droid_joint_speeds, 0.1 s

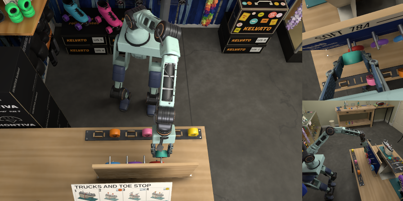R joints -40 54 -38 63 33 57 -8, 690 241 197, 26 5 -97, 20 -98 0, 55. Torso joints 358. Base. Camera 1047 203 1400, -46 -4 -89, -17 99 4

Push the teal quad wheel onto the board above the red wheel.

[0.05, 0.08, 0.01, -0.16, 0.00, 0.07, 0.04, 0.68, 0.000, 0.000, 0.000, 0.00]
